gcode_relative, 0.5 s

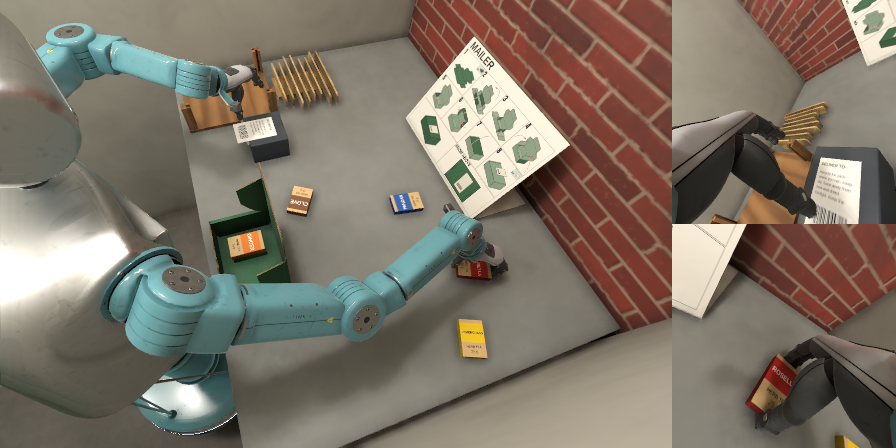R 610 -587 797, 0 0 -100, 51 -86 0, 81, tips 15 0 125, 21 96 126, 4 97 125. L 589 135 950, 25 6 -97, -95 -21 -25, 96, tips 15 8 124, 21 -103 125, 4 -102 125. Base. Camera 91 -480 1617, 43 26 -87, 59 -81 5

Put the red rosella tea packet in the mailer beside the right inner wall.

T1 G91 G1 X-4.1 Y13.1 Z34.6 A0.0 B0.0 C2.0 S65.5
T1 M100 (thumb) 0.5 2.8 -0.5
T1 M100 (index) 0.1 -1.4 0.2
T1 M100 (middle) 0.0 -2.1 0.0
T2 G91 G1 X0.0 Y0.0 Z0.0 A0.0 B0.0 C0.0 S96.0
